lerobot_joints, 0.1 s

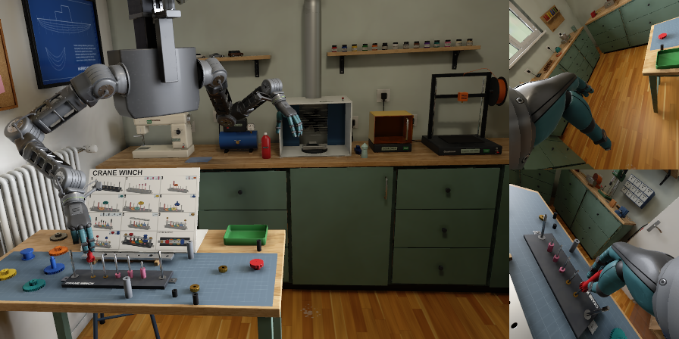R joints -37 55 11 111 26 -39 41, 405 -480 112, 7 1 -100, 97 -24 7, 5, tips 13 36 123, 24 56 125, 6 57 125, -10 43 56. L joints -39 28 50 144 56 -82 -1, 303 438 309, 0 0 -100, -100 0 0, 96, tips 15 12 123, 21 -106 124, 4 -106 125, -13 -107 122. Torso joints 523. Base. Camera 1612 -774 660, -76 59 -28, 63 78 -5
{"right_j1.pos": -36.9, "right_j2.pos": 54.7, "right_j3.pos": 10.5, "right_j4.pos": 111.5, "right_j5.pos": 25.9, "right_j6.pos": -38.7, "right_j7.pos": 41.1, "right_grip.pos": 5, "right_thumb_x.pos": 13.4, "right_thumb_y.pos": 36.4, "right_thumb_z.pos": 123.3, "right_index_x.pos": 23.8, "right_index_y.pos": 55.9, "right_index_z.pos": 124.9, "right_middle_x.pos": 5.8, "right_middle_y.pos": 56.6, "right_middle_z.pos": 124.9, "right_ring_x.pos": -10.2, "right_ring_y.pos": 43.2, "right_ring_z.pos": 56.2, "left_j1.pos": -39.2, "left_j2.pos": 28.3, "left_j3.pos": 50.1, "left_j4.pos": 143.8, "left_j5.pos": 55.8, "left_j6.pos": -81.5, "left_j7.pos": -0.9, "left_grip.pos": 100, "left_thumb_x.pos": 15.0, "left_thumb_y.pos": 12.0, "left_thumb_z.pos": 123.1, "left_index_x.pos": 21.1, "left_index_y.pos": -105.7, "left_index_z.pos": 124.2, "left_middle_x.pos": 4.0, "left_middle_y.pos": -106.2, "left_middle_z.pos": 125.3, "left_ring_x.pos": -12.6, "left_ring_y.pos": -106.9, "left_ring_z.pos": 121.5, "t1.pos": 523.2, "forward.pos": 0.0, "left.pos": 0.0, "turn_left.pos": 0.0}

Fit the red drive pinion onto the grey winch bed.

{"right_j1.pos": -37.3, "right_j2.pos": 54.5, "right_j3.pos": 10.5, "right_j4.pos": 111.5, "right_j5.pos": 25.7, "right_j6.pos": -38.6, "right_j7.pos": 41.1, "right_grip.pos": 0, "right_thumb_x.pos": 14.8, "right_thumb_y.pos": 48.6, "right_thumb_z.pos": 119.3, "right_index_x.pos": 22.4, "right_index_y.pos": 50.3, "right_index_z.pos": 122.8, "right_middle_x.pos": 5.6, "right_middle_y.pos": 49.9, "right_middle_z.pos": 121.9, "right_ring_x.pos": -10.2, "right_ring_y.pos": 42.8, "right_ring_z.pos": 55.7, "left_j1.pos": -39.2, "left_j2.pos": 28.3, "left_j3.pos": 50.2, "left_j4.pos": 143.8, "left_j5.pos": 55.9, "left_j6.pos": -81.6, "left_j7.pos": -1.0, "left_grip.pos": 100, "left_thumb_x.pos": 15.0, "left_thumb_y.pos": 12.0, "left_thumb_z.pos": 123.1, "left_index_x.pos": 21.1, "left_index_y.pos": -105.7, "left_index_z.pos": 124.2, "left_middle_x.pos": 4.0, "left_middle_y.pos": -106.2, "left_middle_z.pos": 125.3, "left_ring_x.pos": -12.6, "left_ring_y.pos": -106.9, "left_ring_z.pos": 121.5, "t1.pos": 523.0, "forward.pos": 0.1, "left.pos": 0.1, "turn_left.pos": 0.0}
